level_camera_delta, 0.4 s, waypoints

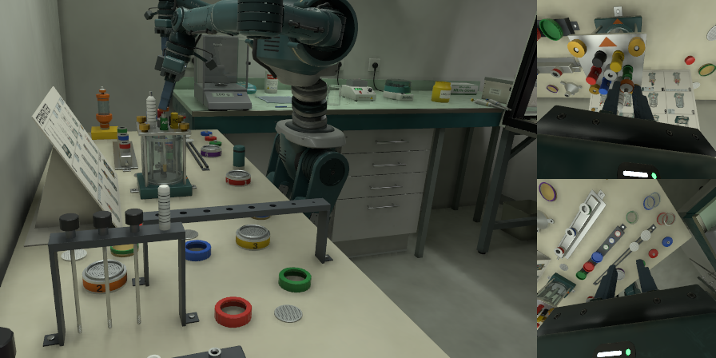R -358 120 1716, 0 100 0, 23 0 97, 34. L -256 204 1171, -28 96 -3, 6 -1 -100, 23. Base. Camera 449, 2 32 95, 100 -5 0

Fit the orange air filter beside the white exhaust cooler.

R500500500 L500512501500500500477 B500500500
